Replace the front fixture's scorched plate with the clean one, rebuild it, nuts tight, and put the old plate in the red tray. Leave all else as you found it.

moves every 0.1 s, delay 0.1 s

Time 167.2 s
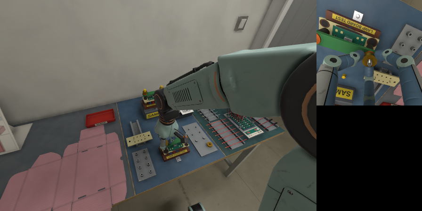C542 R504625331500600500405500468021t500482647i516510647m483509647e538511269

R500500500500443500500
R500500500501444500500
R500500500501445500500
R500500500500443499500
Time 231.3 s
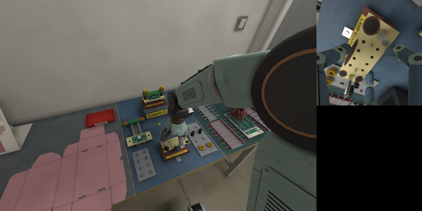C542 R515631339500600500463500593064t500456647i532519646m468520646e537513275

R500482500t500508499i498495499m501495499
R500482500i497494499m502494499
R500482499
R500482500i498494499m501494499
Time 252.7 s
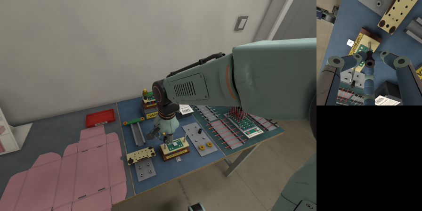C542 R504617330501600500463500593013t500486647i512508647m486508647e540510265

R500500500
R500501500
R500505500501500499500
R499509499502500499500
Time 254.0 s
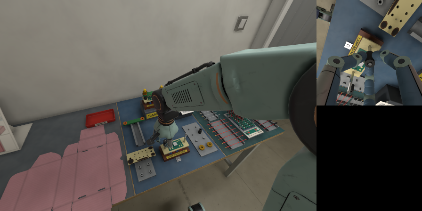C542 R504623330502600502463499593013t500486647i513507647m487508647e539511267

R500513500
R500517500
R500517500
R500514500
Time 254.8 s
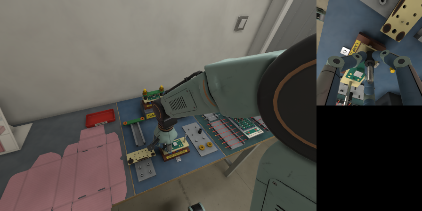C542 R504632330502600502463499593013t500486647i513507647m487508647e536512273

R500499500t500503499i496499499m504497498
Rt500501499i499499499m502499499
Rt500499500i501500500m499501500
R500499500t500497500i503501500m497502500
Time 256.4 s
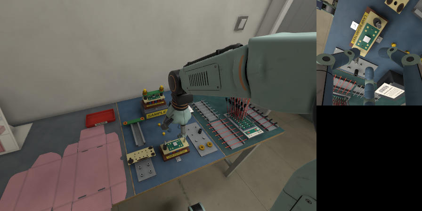C542 R518612339502600502463499593039t500473647i524514647m476514647e541510264

R545501527
R544504528
R544509528500500500500
R542515526
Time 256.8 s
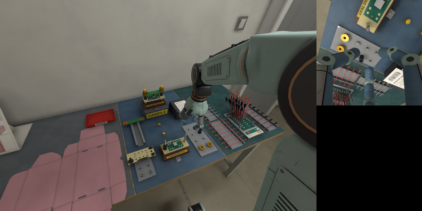C542 R537614351501600501463499593039t500473647i524514647m476514647e541511272

R536523522
R529530518500499499500
R520536513
R514539509500500500500
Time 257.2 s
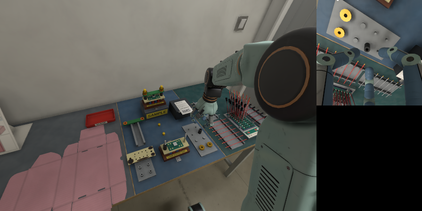C542 R551624360500600500463500593039t500473647i524514647m476514647e543516284

R508534504
R503524502
R500512500
hold
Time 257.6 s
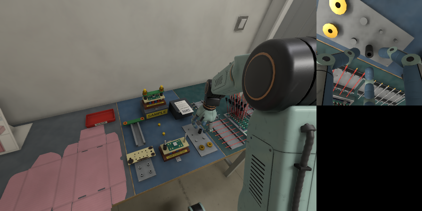C542 R555637362500600500463500593039t500473647i524514647m476514647e545521294

hold
hold
R500505500t500506500i495497500m505497500
R500510500
R500512501t500506500i495497500m505497500
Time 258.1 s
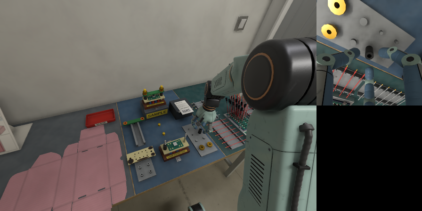C542 R554638362500600500463500593038t500473647i523513647m477514647e545522294

R500511501t500506500i494497500m505497500
R500508500t500506500i494497500m505497500
R500505500t500506500m505497500
Rt500506499i494497499m505496499
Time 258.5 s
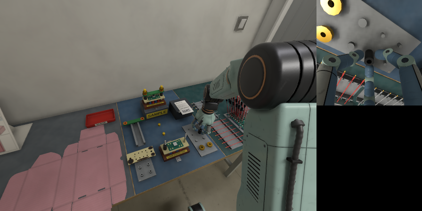C542 R554643362500600500463500593022t500482647i517510647m483510647e545523297

Rt500506499i494497499m505496499
Rt500501500m505497500
Rt500503499i496497498m504498498
R500499500t500505497i494496496m507497496
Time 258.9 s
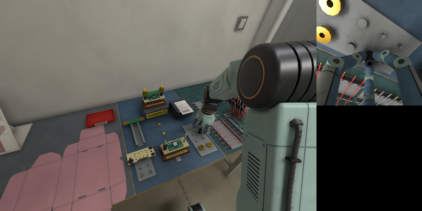C542 R554643362500600500463500593014t500486647i513508648m486508648e545523297

R500497500
R500493500
R500488500t500504498
R500482499m505496497
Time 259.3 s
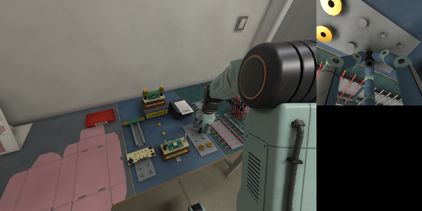C542 R554642362500600500463500593013t500486646i513507647m487508647e545523296

R499472499i494497497
R498463498
R496458496
R493457494
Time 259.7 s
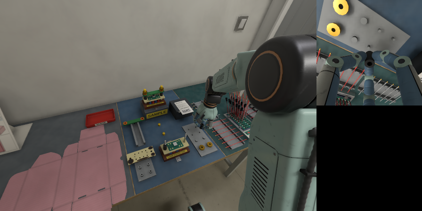C542 R554630362500600500463500593013t500486646i513507647m487507647e545519290

R488460491
R484464487
R479473483
R474482479
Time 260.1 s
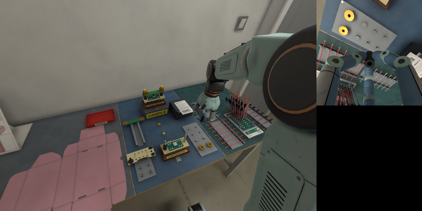C542 R549613358500600501463500593013t500486646i513507647m487507647e543514279

R470491476
R467497474
R468503474
R472508477
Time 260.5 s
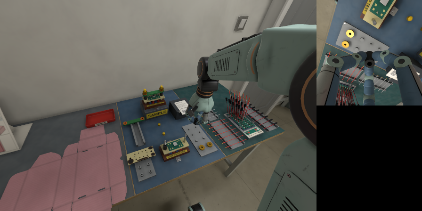C542 R537608348501600501463500593013t500486646i513507647m487507647e541510268

R481512484
R490514492
R496510497
R499503500
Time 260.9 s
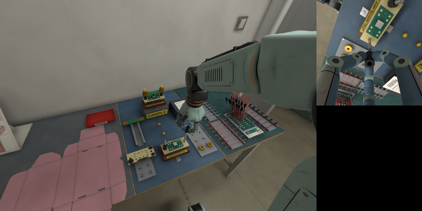C542 R528613340501600501463500593013t500486646i513507647m487507647e541510264

Ri495497497m506498497
hold
hold
R500501499
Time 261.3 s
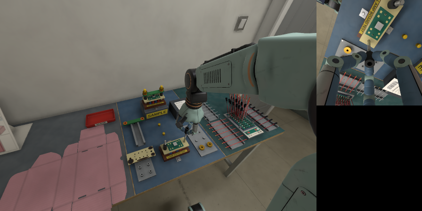C542 R528613340500600500463500593013t500486646i513507646m487508646e541510264

R500502498501500500500
R500503499
R500504500
R500505500
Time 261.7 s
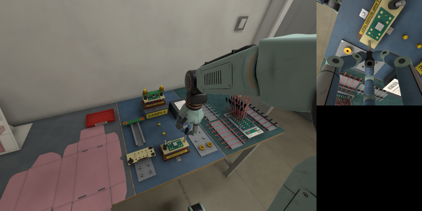C542 R528614340500600501463499593013t500486646i513507646m487508646e541510264

R500505500
R500505500
R500504500
hold
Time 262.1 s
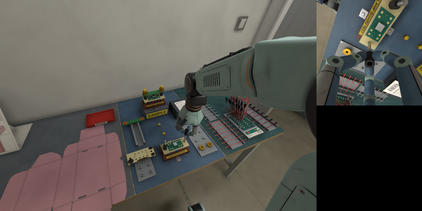C542 R528616340500600501463499593013t500486646i513507646m487508646e541510265

Rm505496498
R500500500
hold
R500501500
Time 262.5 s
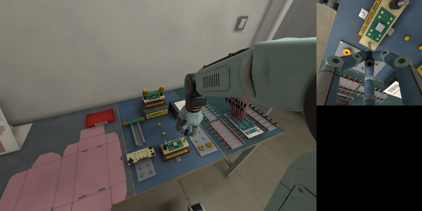C542 R528617340500600501463499593013t500486646i513507646m487508647e541510265

R500505500499500500500
R500510500
R500512501499500500500
R500513500
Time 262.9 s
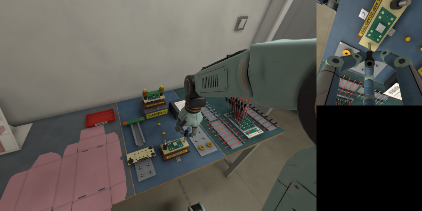C542 R528619340500600500463500593013t500486646i513507646m487507647e541510267

R500510500
R500506500
R500503500
hold
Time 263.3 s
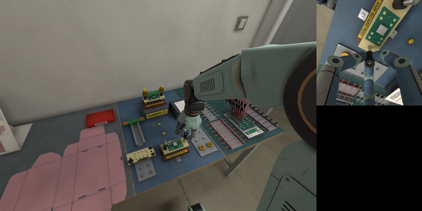C542 R528623340500600500463500593013t500486646i513507646m487507647e540511269

hold
R501501500
R502501500
R501501501
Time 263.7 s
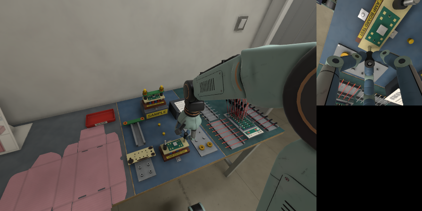C542 R528623340500600500463500593013t500486646i513507646m487507647e540511269

R500501501
R500500500
R500500498
R500500499
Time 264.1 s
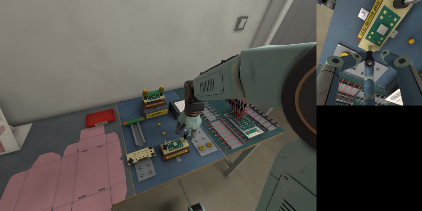C542 R528624340500600500463500593013t500486646i513507646m487507647e540511270

hold
hold
R500506500
R500513500
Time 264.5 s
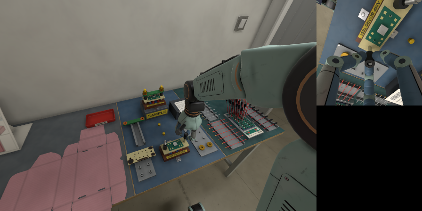C542 R528624340500600500463500593013t500486646i513507646m487507647e540511269

R500517500
R500517500
R500513500
R500509500
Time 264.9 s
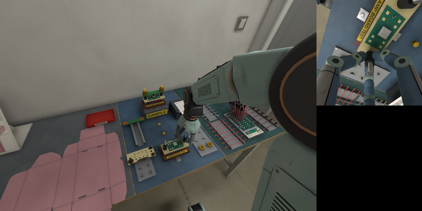C542 R528630340500600500463500593013t500486646i513507646m487507647e539512273

R500505500
hold
Ri495497498
hold
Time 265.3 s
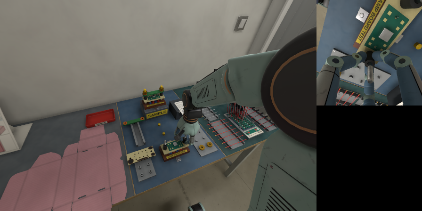C542 R528633340500600500463500593013t500486646i513507646m487507647e539513275

Rt500503499i496498499m505497498
Rt500501499i499499499m502499499
R500499500t500499500i501500500m499501500
Rt500497500i503502500m497502500
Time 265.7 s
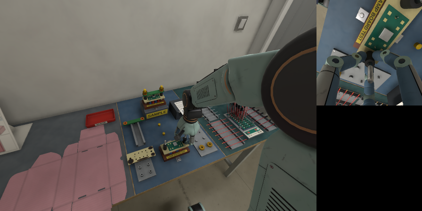C542 R528633340500600500463500593014t500485646i513507647m487508647e539513275

R500498500t500495500i504503500m495503500
R500493500t500483500i514509500m486508500
R500485500t500478500i518511500m482510500
R500476500t500482500i515509500
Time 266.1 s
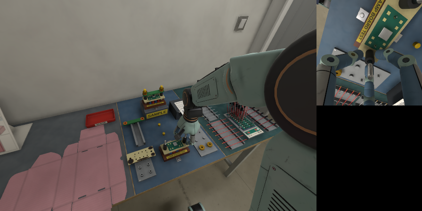C542 R528630340500600500463500593033t500475647i521512647m479512647e539512274

R500469500i509505500
R500469500
R499472501
R492479505
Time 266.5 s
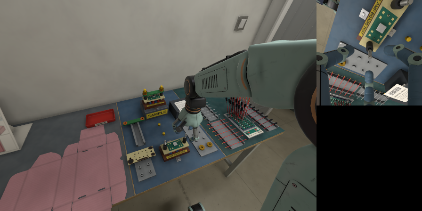C542 R528618340500600500463500593060t500461647i533519647m467519647e541510267

R483486510
R470494517
R461498524
R456500527
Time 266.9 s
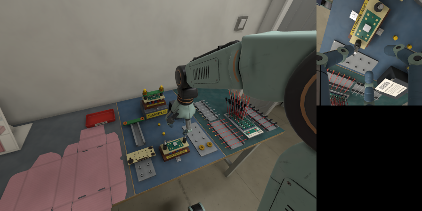C542 R519612346501600500463500593061t500461647i533519647m467519647e540511269

R455501527
R455501526
R455500527500501501500
R455500527
